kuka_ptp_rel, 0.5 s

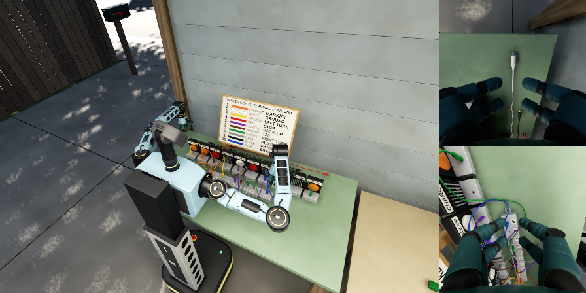R joints 121 100 -99 123 -83 111 34, 327 -421 195, 0 0 -100, -98 18 0, 19, tips 19 -18 131, 19 18 131, -19 18 131, -19 -18 131. L joints 83 37 -74 39 -99 93 2, 610 382 88, -1 -7 -100, 100 0 -1, 25, tips 19 20 109, 19 -21 109, -19 -21 109, -19 21 109. Torso joints 632. Base. Camera -457 -612 1154, 63 41 -66, 48 -87 -9

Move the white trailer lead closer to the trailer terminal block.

R: PTP_REL {A1 0.00, A2 -0.03, A3 0.01, A4 0.02, A5 0.02, A6 0.01, A7 0.05}
R: GRIP(18.6)
L: PTP_REL {A1 -0.58, A2 -0.24, A3 -0.09, A4 -0.56, A5 0.00, A6 -0.75, A7 -0.34}
L: GRIP(22.1)
L: SET_thumb({thumb_x 0.0, thumb_y 0.2, thumb_z 0.9})
L: SET_index({index_x 0.0, index_y 1.6, index_z 1.0})
L: SET_middle({middle_x 0.0, middle_y 0.3, middle_z 1.0})
L: SET_ring({ring_x 0.0, ring_y -1.1, ring_z 1.0})
